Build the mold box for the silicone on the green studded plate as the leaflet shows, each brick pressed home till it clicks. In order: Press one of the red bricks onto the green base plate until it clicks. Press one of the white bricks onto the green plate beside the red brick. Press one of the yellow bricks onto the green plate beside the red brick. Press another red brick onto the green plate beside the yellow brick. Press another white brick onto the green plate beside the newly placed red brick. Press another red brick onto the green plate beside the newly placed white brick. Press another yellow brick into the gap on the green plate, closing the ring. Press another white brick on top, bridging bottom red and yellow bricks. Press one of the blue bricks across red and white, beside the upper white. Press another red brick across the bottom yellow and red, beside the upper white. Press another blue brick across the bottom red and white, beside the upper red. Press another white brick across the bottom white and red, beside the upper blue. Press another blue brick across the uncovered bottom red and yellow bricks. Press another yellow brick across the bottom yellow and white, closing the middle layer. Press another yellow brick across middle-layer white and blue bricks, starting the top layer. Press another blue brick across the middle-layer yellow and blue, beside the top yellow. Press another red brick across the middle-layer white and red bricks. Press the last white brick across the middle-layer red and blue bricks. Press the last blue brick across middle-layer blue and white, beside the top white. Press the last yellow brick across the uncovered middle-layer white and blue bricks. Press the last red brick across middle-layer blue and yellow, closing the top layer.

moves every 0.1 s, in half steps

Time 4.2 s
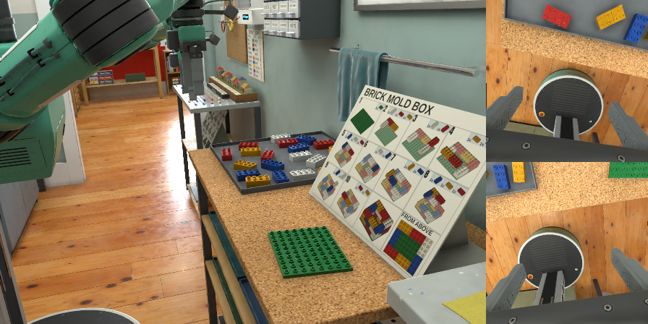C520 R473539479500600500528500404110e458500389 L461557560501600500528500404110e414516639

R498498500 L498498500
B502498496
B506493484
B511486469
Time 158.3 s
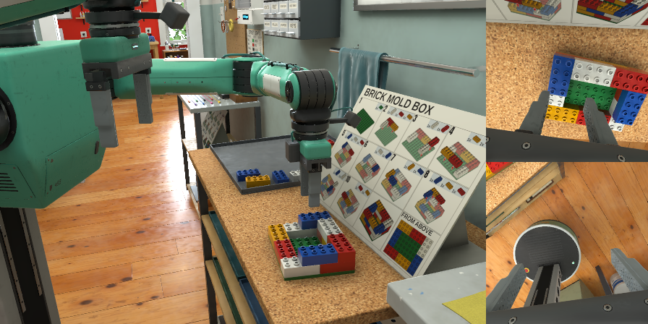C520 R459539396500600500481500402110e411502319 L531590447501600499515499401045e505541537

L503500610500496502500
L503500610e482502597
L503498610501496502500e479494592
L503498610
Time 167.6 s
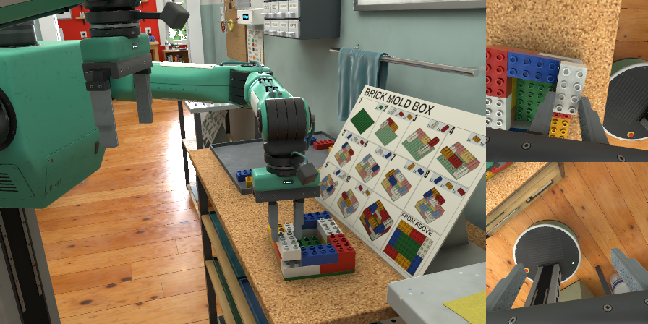C520 R459539396500600500481500402110e411502319 L516598422500600497401500489031e504544516

L500516502
L497518503
L499522504502500499500
L497528503
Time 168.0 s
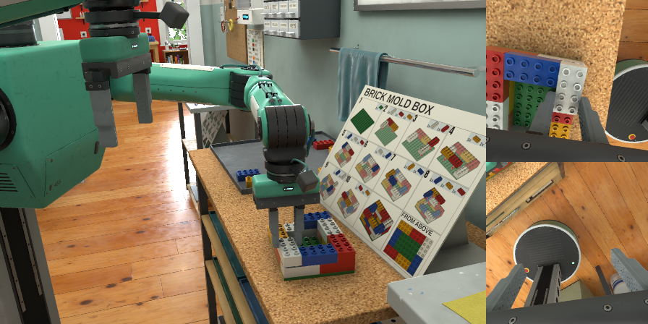C520 R459539396500600500481500402110e411502319 L517601422501600497401501488031e503546516

L499536504504500501500
L497534503
L497530503
L497516503500500502500
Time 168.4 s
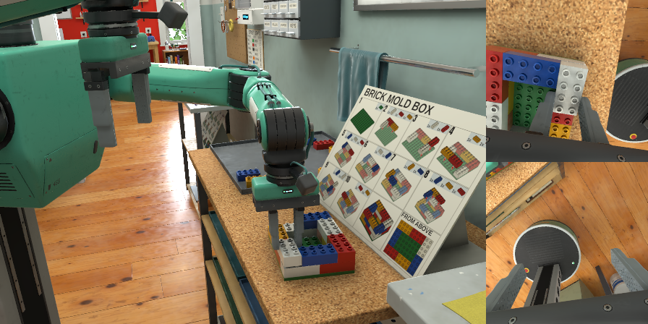C520 R459539396500600500481500402110e411502319 L517602422502600498401501488031e503546515

L498504501
L498500501498500501500
hold
hold
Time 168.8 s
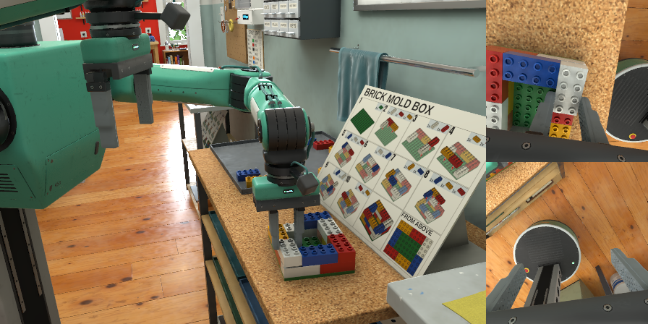C520 R459539396500600500481500402110e411502319 L517602422501600498401501488031e503547516

hold
L498500501498500501514
hold
hold
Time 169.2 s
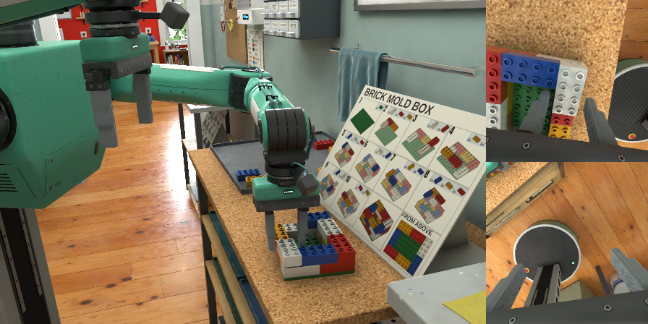C520 R459539396500600500481500402110e411502319 L517602422501600497401500488045e503547516

hold
hold
L500490502
L500482502
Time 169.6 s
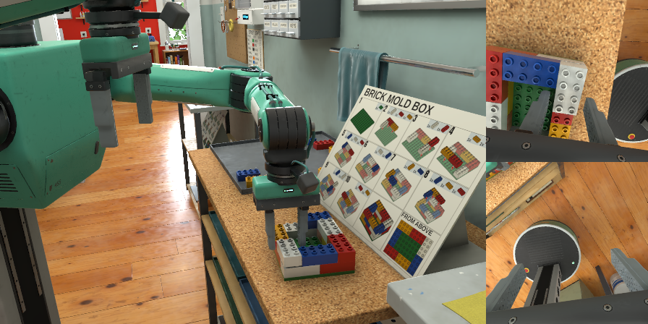C520 R459539396500600500481500402110e411502319 L517601422500600497401500488045e503547516

L499476504
L497476503
L498484501e500486498
hold
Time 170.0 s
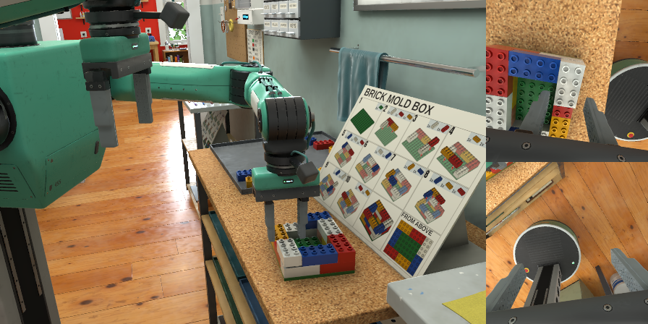C520 R459539396500600500481500402110e411502319 L517597422501600497401500488045e504544516

hold
hold
hold
L500498492500500498464
L501498478
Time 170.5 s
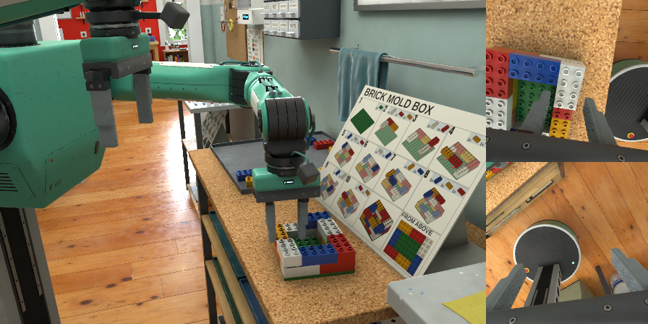C520 R459539396500600500481500402110e411502319 L517597420501600497401501488032e504544515

L501500471
L500500473
L501506486
L499512496
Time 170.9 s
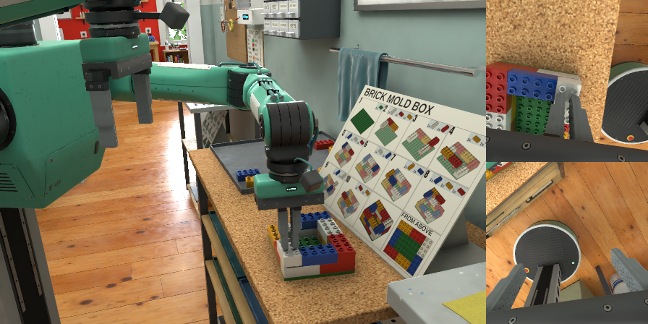C520 R459539396500600500481500402110e411502319 L517599416501600497401501488007e502544510

L500518502
L499520504
L499530504
L499536504
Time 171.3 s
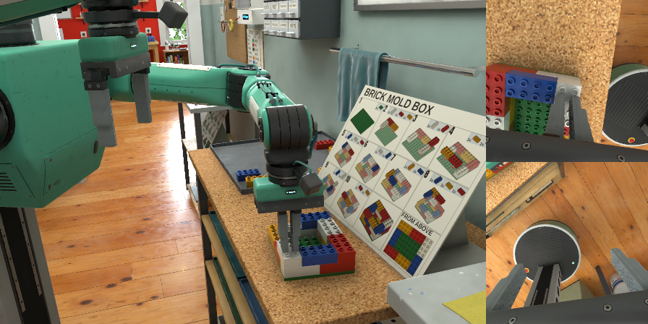C520 R459539396500600500481500402110e411502319 L517599415502600496401501488007e502545509

L499536506
L499534504
L499524504
L499510504
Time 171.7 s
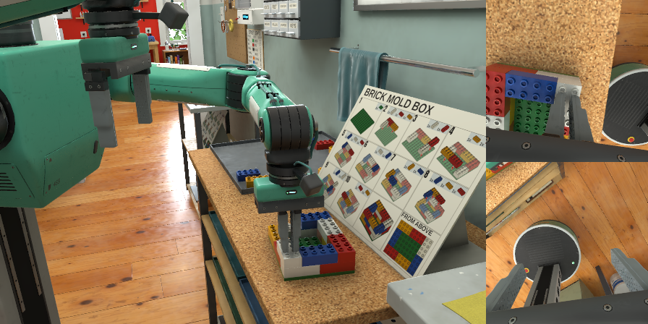C520 R459539396500600500481500402110e411502319 L517600415501600497401501488007e502545509

L499498506
L499488506
L499486504
hold
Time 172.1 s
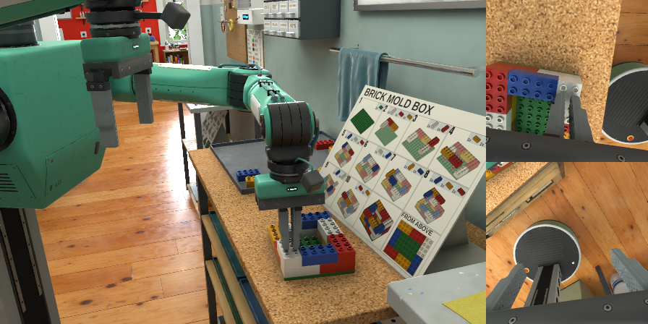C520 R459539396500600500481500402110e411502319 L518598416501600497401501488007e502545510

hold
L498498501
L498494501500500500537
L498480501
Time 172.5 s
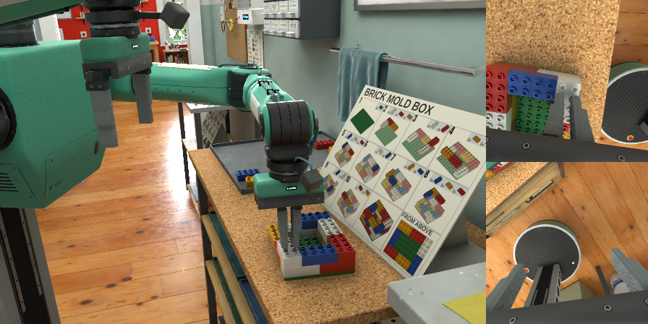C520 R459539396500600500481500402110e411502319 L517597416501600497401501488020e502544509

L499466504
L500456510e503472505
L501454519500498500500
L505462536500496500500
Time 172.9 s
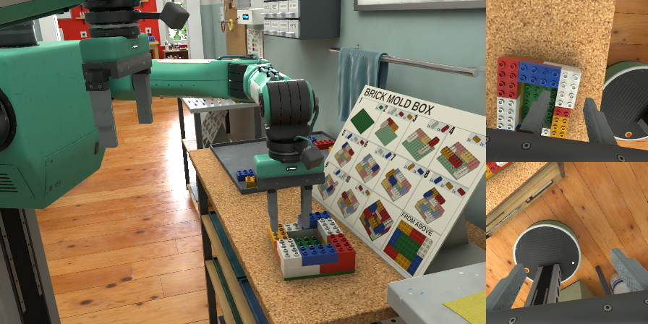C520 R459539396500600500481500402110e411502319 L518590417501600497401501488044e503539511

L509472556500494500500
L514482578500492500500
L516486593500492502500
L517494605501492502500e505498596
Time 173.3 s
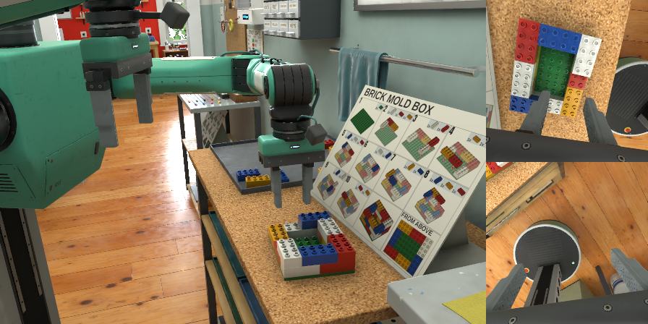C520 R459539396500600500481500402110e411502319 L521585435501600497402500482044e505538525

L518498610502490500500
L518498612502490500500
L518496612500490500500
L518500612500492500500
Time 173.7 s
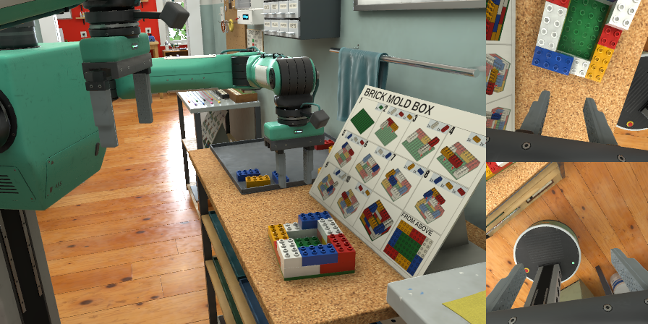C520 R459539396500600500481500402110e411503319 L525585458502600497403501475044e504539547

L519500612501492502500e478502596
Re504498499 L519498612501490502500e475498591
L519498612502490500500e469500591
Re503506503 L518502612502490500500e466504586
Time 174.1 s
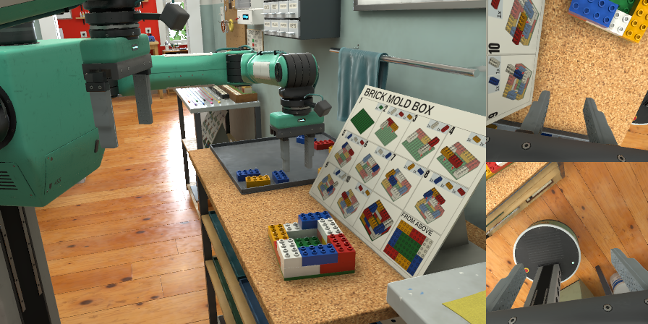C520 R459539396500600500481500402110e411502319 L529586478501600498405500469044e498539567

L520496610500490500500e463496583
L518500612500490500500
L519494612500492500500
L518500612502492500500
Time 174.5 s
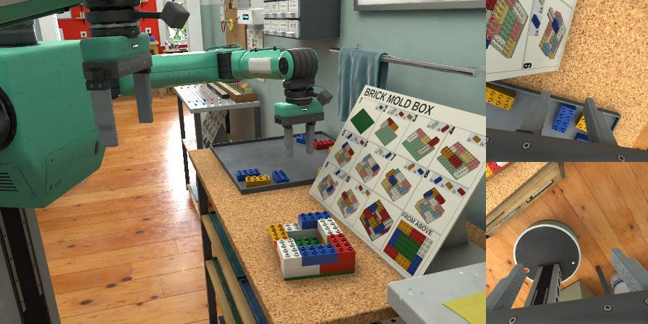C520 R459539396500600500481500402110e411502319 L533585502501600498407500463044e489539585

L518500610502490500500
L520500610502490500500e454498559
L520498610502490500500e453496556
L518498610502490500500e454496550
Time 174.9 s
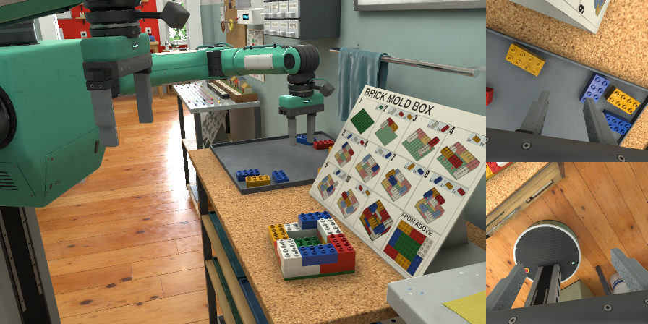C520 R459539396500600500481500402110e411502319 L537585525501600499410500457044e479539598

L518498612500490500500e453498548
L518498610500492500500e457500541
L520498610502490500500e460500535
L519500608502490500500e466498529
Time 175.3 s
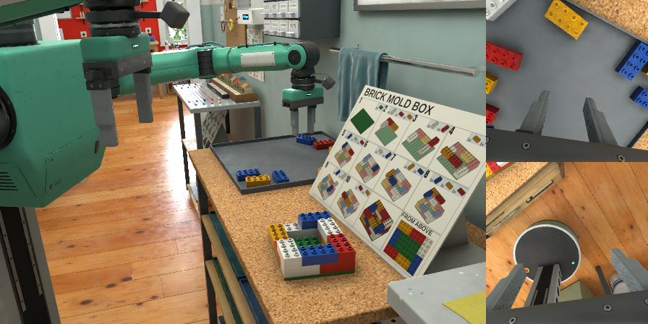C520 R459539396500600500481500402110e411502319 L542585551500600499414500450044e469538608

L518498610502490500500e467498527
L518502610500492500500e469500523
L520506610500492498500e472502520
L519514608502490499500e475502517
